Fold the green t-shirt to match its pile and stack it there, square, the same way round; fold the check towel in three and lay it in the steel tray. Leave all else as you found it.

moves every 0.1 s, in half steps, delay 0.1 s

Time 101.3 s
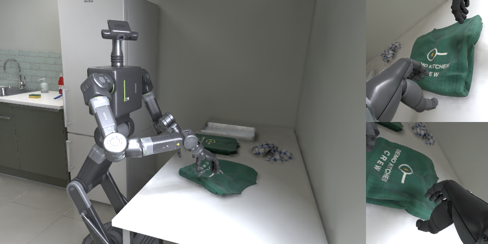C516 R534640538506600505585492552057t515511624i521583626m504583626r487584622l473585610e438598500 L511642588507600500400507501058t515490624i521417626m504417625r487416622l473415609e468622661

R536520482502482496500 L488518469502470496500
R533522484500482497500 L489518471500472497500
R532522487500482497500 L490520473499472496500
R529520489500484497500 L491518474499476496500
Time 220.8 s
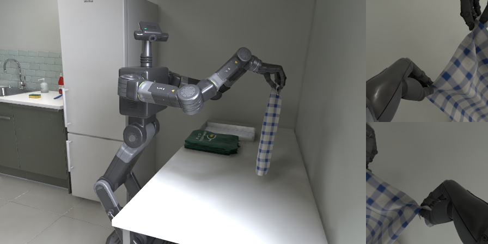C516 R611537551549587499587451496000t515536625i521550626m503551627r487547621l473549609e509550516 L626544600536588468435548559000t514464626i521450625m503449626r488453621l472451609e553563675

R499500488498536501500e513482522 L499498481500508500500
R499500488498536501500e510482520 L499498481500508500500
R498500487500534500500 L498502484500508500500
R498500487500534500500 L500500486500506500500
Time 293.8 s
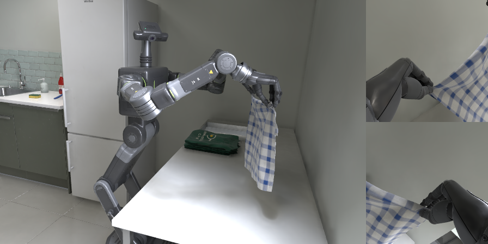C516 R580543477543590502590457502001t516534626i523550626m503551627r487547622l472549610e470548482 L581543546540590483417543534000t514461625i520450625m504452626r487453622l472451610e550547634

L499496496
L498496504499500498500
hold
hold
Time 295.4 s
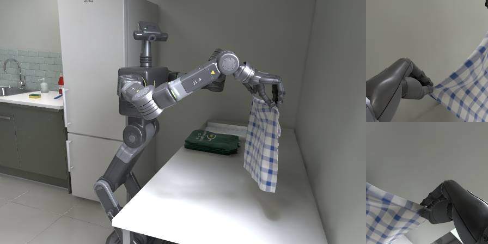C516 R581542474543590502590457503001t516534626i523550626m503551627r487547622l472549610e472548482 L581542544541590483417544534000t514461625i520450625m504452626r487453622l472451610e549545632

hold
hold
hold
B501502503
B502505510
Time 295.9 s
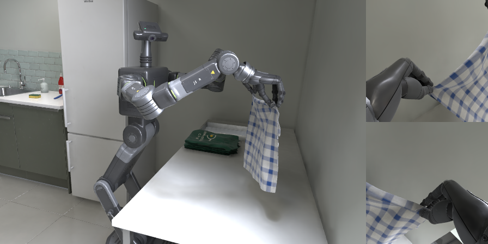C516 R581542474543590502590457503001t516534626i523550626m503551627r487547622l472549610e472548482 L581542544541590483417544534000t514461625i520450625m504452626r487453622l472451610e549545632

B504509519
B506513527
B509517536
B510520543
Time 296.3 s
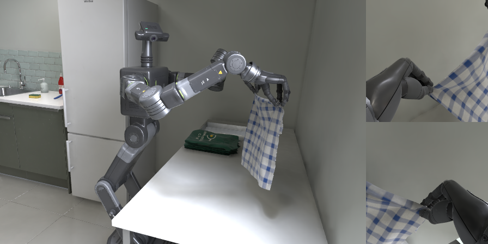C516 R589542483544590504590456507001t516534626i523550626m503551627r487547622l472549610e480548486 L586542552541590485415544530000t514461625i520450625m504452626r487453622l472451610e551545640

B511524551
B512527557
B514530563
B515533570
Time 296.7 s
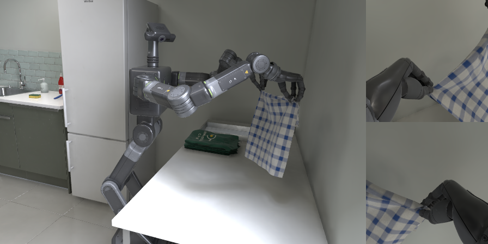C516 R610543507543590509588457518001t517535626i523550626m503551627r487547622l472549610e505548499 L599543576543590490412544519000t514461625i520450626m504452626r487453622l472451610e553545661

B516536575
B516537578
B517539582
B517540584
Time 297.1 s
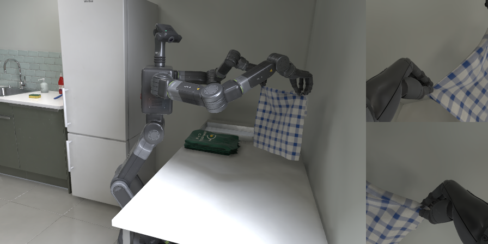C516 R641543560539590519582457538001t517535626i523550626m503551627r487547622l472549610e538548525 L614543624544590501410544498000t515461626i520449626m504452626r487453622l472451610e550545693

B518541586
B518541587
B518541587
B517541586
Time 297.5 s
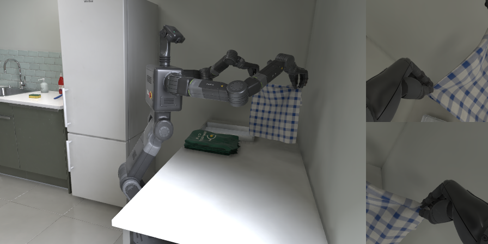C516 R660542622534590528570457557001t517535626i523550626m503551627r487547622l472549610e568548562 L618542677542590511413544476000t515461626i520449626m504453626r487453622l472451610e539545728

B517539583
B517538581
B516536576
B515535573
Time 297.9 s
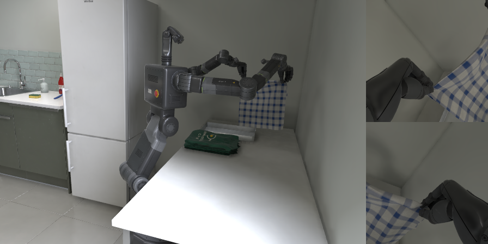C516 R663542686526590535554457572001t517535626i523550626m503550627r487547621l472549610e588548605 L608542730538590521422544456000t515461626i520449626m504453626r487453622l472451610e520545759

B514532568
B513529562
B512526556
B511523549
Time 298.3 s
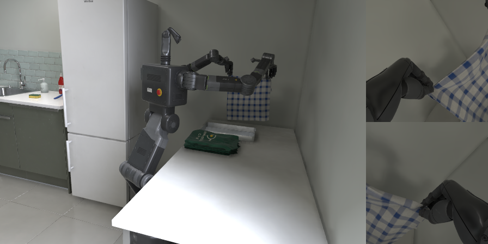C516 R655542732519590539540457581000t517535626i523550626m503550627r487547621l472549610e596548643 L593542765534590528431544443000t516461626i520449626m504453626r487453622l472451610e498544781

B509519540
B508515533
B506511524
B504507516
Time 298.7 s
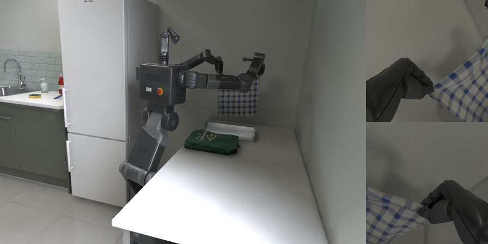C516 R642542768513590541528457586000t518535626i523550626m503550627r487547621l472549610e597548667 L577542792530590532440544433000t516461626i520449626m504453626r487453622l472451610e483544792

B501504507
hold
hold
hold
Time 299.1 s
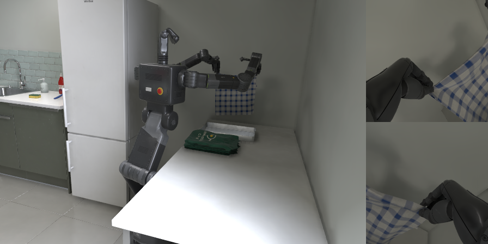C516 R639542775512590542526457586000t518535626i523550626m503550627r487547621l472549610e597548673 L573542797529590533442544432000t516461626i520449626m504453626r487453622l472451610e479544794

hold
hold
hold
hold
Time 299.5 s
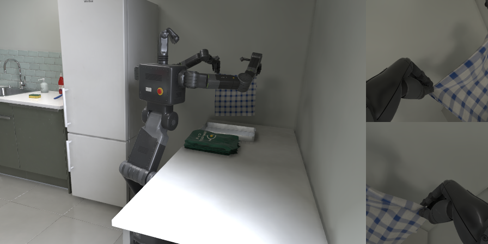C516 R639543774512590542526456586000t518535626i523550626m503550627r487547621l472549610e597548673 L573542797529590533442544432000t516461626i520449626m504453626r487453622l472451610e479545794

hold
hold
hold
hold
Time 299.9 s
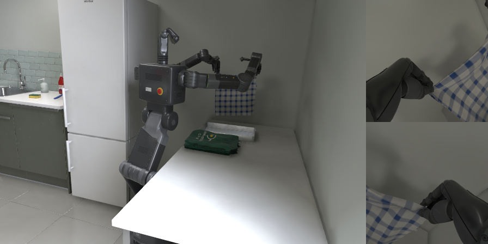C516 R639542774512590542526456586000t518535626i523550626m503550627r487547621l472549610e597548673 L573542797529590533442544432000t516461626i520449626m504453626r487453622l472451610e479545794

hold
hold
hold
hold
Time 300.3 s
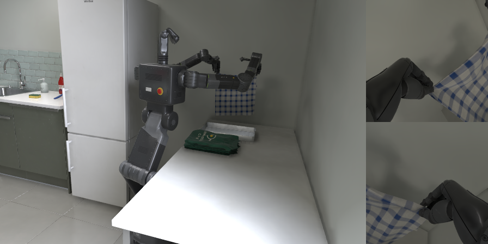C516 R639542775512590542526457586000t518535626i523550626m503550627r487547621l472549610e597548673 L573542797529590533442544432000t516461626i520449626m504453626r487453622l472451610e479545794

hold
hold
hold
hold
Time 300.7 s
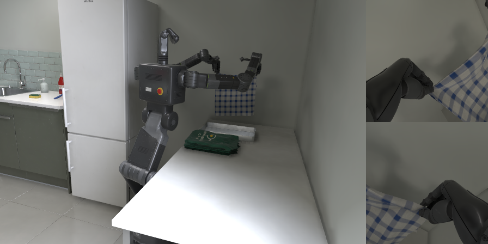C516 R639542774512590542526456586000t518535626i523550626m503550627r487547621l472549610e597548673 L573542797529590533442544432000t516461626i520449626m504453626r487453622l472451610e479545794

hold
hold
hold
hold
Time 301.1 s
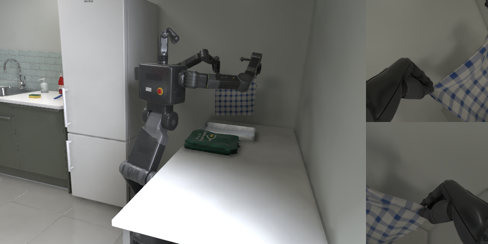C516 R639542774512590542526456586000t518535626i523550626m503550627r487547621l472549610e597548673 L573542797529590533442544432000t516461626i520449626m504453626r487453622l472451610e479545794

hold
hold
hold
hold
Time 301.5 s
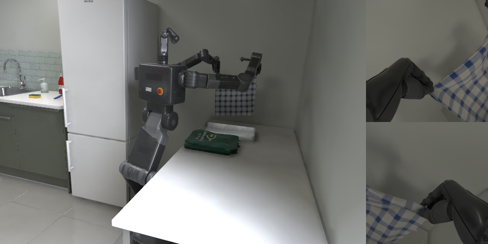C516 R639542774512590542526456586000t518535626i523550626m503550627r487547621l472549610e597548673 L573542797529590533442544432000t516461626i520449626m504453626r487453622l472451610e479545794

hold
hold
hold
hold
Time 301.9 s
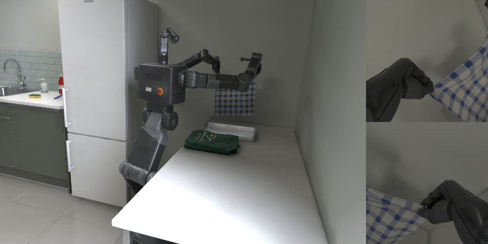C516 R639542774512590542526456586000t518535626i523550626m503550627r487547621l472549610e597548673 L573542797529590533442544432000t516461626i520449626m504453626r487453622l472451610e479545794

hold
hold
hold
hold
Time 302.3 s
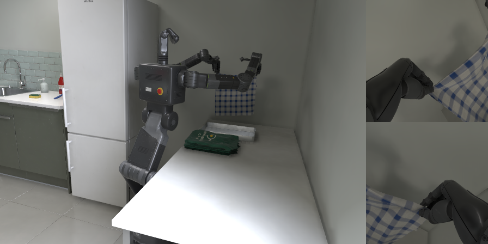C516 R639542774512590542526456586000t518535626i523550626m503550627r487547621l472549610e597548673 L573542797529590533442544432000t516461626i520449626m504453626r487453622l472451610e479545794

hold
hold
hold
hold
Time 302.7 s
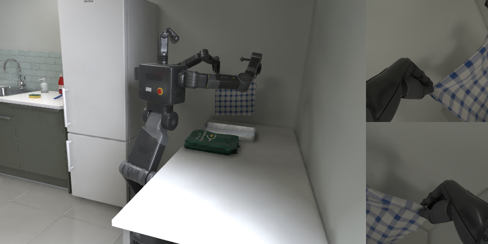C516 R639542774512590542526456586000t518535626i523550626m503550627r487547621l472549610e597548673 L573542797529590533442544432000t516461626i520449626m504453626r487453622l472451610e479545794

hold
hold
hold
R494504499500502500500 L496504501
R494514499500506500500 L494510499
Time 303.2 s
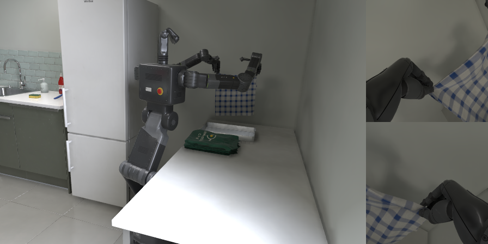C516 R639542774512590542526456586000t518535626i523550626m503550627r487547621l472549610e597548673 L573542797529590533442544432000t516461626i520449626m504453626r487453622l472451610e479545794

R494524499498510501500 L494518499498498501500
R496528501497512500500 L494520499
R494530502497512500500 L496524501497498502500
R493534500498512501500 L494526502
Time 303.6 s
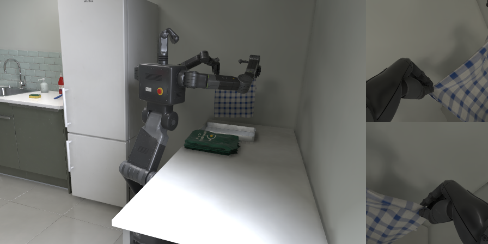C516 R639548775515591540532458585000t518535626i523550626m503550627r487547621l472549610e597550672 L573546797528590533442543431000t516461626i520449626m504453626r487453622l472451610e479547794

R493536500498514501500 L493528500498498501500
R493538500497514500500 L494528499498498501500
R491536501497514500500 L494528499498498501500
R493536500498514501500 L496526501498498501500
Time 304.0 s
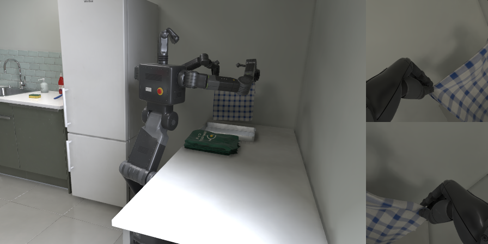C516 R638555775518591537539459582000t517535626i523550626m503550627r487547621l472549610e597553669 L572552797526591532442541429000t516461626i520449626m504453626r487453622l472451610e478550795

R494532502498514501500 L494526499498498501500
R494530502498512501500 L494522499497498502500
R494526502497510500500 L494518499
R494520499497508500500 L496514501
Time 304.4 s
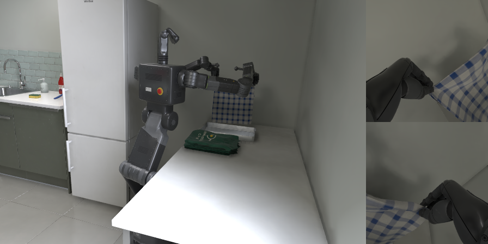C516 R638563775520592534547460579000t517535626i523550626m503550627r487547621l472549610e597555669 L572558797525592531443539428000t516461626i520449626m504453626r487453622l472451610e478553795

R494510499 L496508501
R496502498500502500500
R497496500
hold
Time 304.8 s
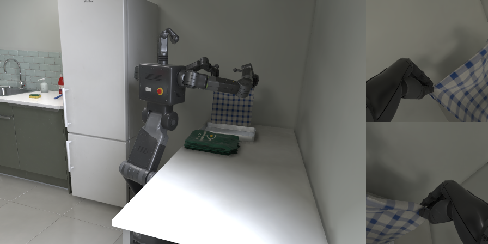C516 R638565775521592533549461578000t517535626i523550626m503550627r487547621l472549610e597556668 L572559797525592530443539428000t516461626i520449626m504453626r487453622l472451610e478555795

hold
hold
hold
hold
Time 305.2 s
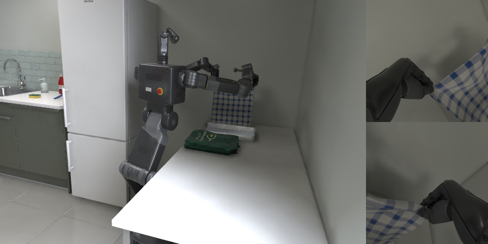C516 R638565775521592533549461578000t517535626i523550626m503550627r487547621l472549610e597556668 L572559797525592530443539428000t516461626i520449626m504453626r487453622l472451610e478555795

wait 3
R497506502 L497508502
R496516505498500501500 L496518505498500501500
R496526508 L496526508
R496526508498500501500 L496526508497500502500e497506502
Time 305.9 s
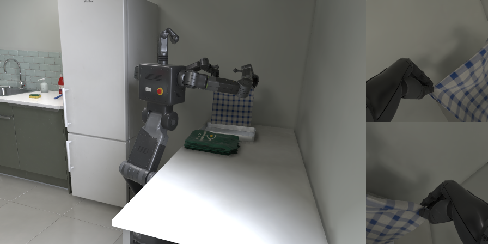C516 R638566775521592533549461578000t517535626i523550626m503550627r487547621l472549610e596557669 L572561797524592530443539428000t516461626i520449626m504453626r487453622l472451610e477556795

R496530505497500502500 L495530506
R495530503e500504503 L495530503498500501500
R496532501497500502500 L496534501498500501500
R495532496 L496532498497500502500
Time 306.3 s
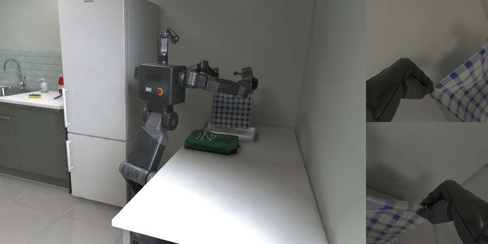C516 R638572777520593531550463578000t517535626i523550626m503550627r487547621l472549610e596559670 L572566799523593529442537427000t516461626i520449626m504453626r487453622l472451610e476558796

R495534489497498500500 L493534490
R491534484497496500500 L491534484497500502500
R489530478497496502500 L488532477497500502500
R487528472497498502500 L487530472497500502500
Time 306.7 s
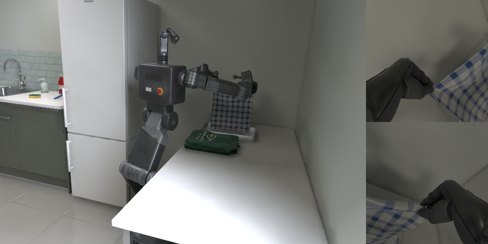C516 R637580775519594529549465580000t517535626i523550626m503550627r487547621l472549610e596561667 L571574797522594527442535427000t516461626i520449626m504453626r487453622l472451610e475562795

R486526466495498503500 L487526465497500502500
R485526462495498503500 L484526460495500503500
R483526458495498503500 L484524457495500503500
R484526457494498502500 L481528457495500503500
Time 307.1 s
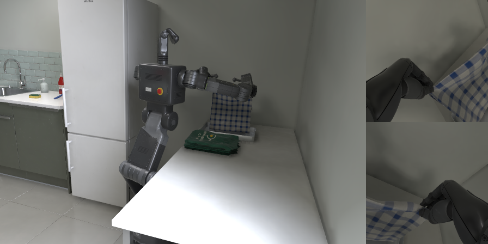C516 R635586769516595527549468581000t517535626i523550626m503550627r487547621l472549610e596562661 L569580791520595525441532426000t516461626i520449626m504453626r487453622l472451610e476566794

R484528457494498502500 L484530457496500505500e507512490
R483530458495498503500 L483532458496500505500
R483534458495498503500 L484534457
R484536460497498502500 L483536458497500502500
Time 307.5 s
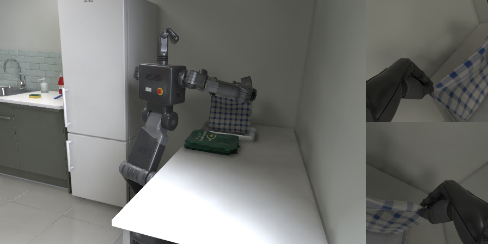C516 R632592761514596524548472583000t517535626i523550626m503550627r487547621l472549610e595562653 L566587782517596522440528425000t516461626i520449626m504453626r487453622l472451610e476569792

R484536460497498502500 L484536460495500503500
R485536462495496503500 L485534462495500503500e506508491
R485534462 L485536462495500503500e507496495
R485534462494498502500 L485534462e507486500
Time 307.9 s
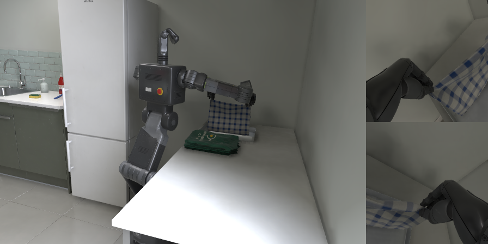C516 R629600753512597522547475585000t517535626i523550626m503550627r487547621l472549610e593562645 L563594774515597519440525424000t516461626i520449626m504453626r487453622l472451610e477574790

R484534464496498501500 L485534462497500502500e509486499
R484532464497498502500 L486532463495500503500e510484497
R487530465497498502500 L486532466e512484496
R487528468495498503500 L487528468497500502500e512482496
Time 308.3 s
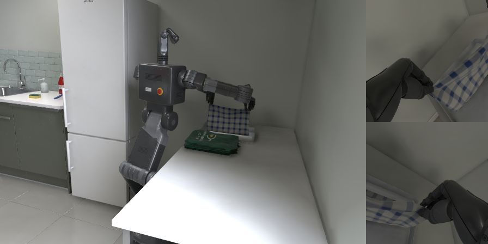C516 R627607745511598519546478586000t517535626i523550626m503550627r487547621l472549610e591561639 L561602767513598517439522424000t516461626i520449626m504453626r487453622l472451610e478571790

R486528470496496501500 L487528468497500502500e514482495
R486526470496498501500 L488526469495500503500e511494492
R487526472497498502500 L487524472
R489524474497498502500 L489524474497500502500
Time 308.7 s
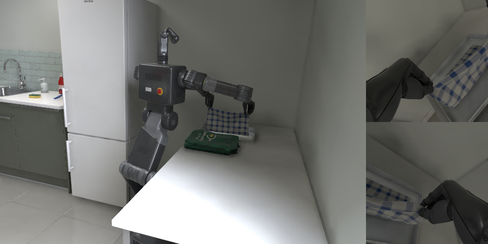C516 R625613739509598517545481587000t517535626i523550626m503550627r487547621l472549610e590559635 L559608761512598515439519423000t516461626i520449626m504453626r487453622l472451610e480569789

R491520477 L488522477
R490518480496498501500 L489520478497500502500
R492516481 L490516480
R491514484 L492514486
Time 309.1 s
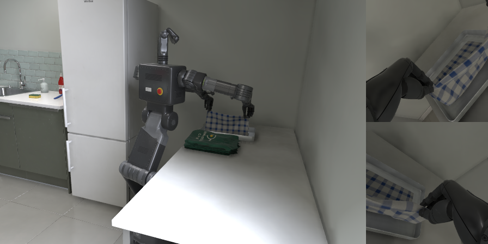C516 R623618734508599515544483588000t517535626i523550626m503550627r487547621l472549610e589558632 L557613756510599513438517423000t516461626i520449626m504453626r487453622l472451610e481572787

R493508490 L494508492
R495502496
hold
L497498500
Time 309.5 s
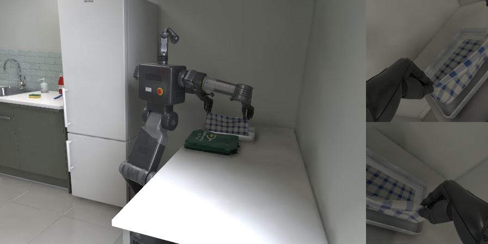C516 R622620732507599514544484588000t517535626i523550626m503550627r487547621l472549610e588558631 L556615754510599513438516423000t516461626i520449626m504453626r487453622l472451610e481573786

hold
R497496500
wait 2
R497502502 L497502502
R499508508 L497508507500498500500
R499516513500498500500 L499516513
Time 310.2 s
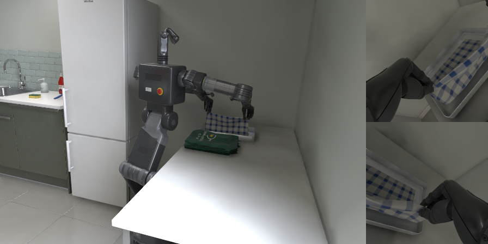C516 R622620732507599514544484588000t517535626i523550626m503550627r487547621l472549610e589558631 L556615754510599513438516423000t516461626i520449626m504453626r487453622l472451610e481574786

R500518514 L502518516
R502520516500498500500 L504520519500498500500
R504520519500498500500 L503520522
R503520522498498501500 L506522525499498498500e495502503
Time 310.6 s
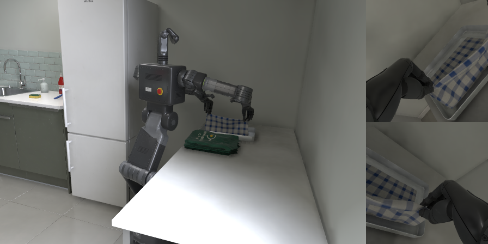C516 R623624735507599514543484589000t517535626i523550626m503550627r487547621l472549610e589561633 L557619756509599513439516422000t516461626i520449626m504453626r487453622l472451610e480575786

R506518525498498501500 L507522530499498498500
R507518527497498500500 L509522533
R507520527 L507522534500498500500
R507522530497498500500 L508524536500496500500e489526495
